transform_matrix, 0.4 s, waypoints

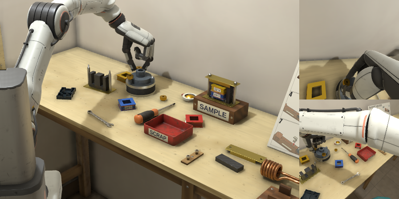R 712 -377 84, 0 0 -100, -2 -100 0, 8, tips 22 45 176, 23 86 178, 9 62 100, -14 57 89, -30 57 80. Base. Camera -1066 -263 799, 90 -8 -43, -8 -100 1
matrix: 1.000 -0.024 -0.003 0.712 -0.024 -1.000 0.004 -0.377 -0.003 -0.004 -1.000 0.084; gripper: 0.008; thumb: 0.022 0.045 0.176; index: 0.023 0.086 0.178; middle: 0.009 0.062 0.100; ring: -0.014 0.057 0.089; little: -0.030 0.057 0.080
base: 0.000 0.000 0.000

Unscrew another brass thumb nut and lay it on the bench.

matrix: 0.833 0.554 0.004 0.712 0.554 -0.833 0.004 -0.375 0.006 -0.001 -1.000 0.085; gripper: 0.000; thumb: 0.023 0.056 0.173; index: 0.024 0.074 0.175; middle: 0.009 0.062 0.093; ring: -0.014 0.058 0.083; little: -0.030 0.058 0.076
base: 0.000 0.000 0.001
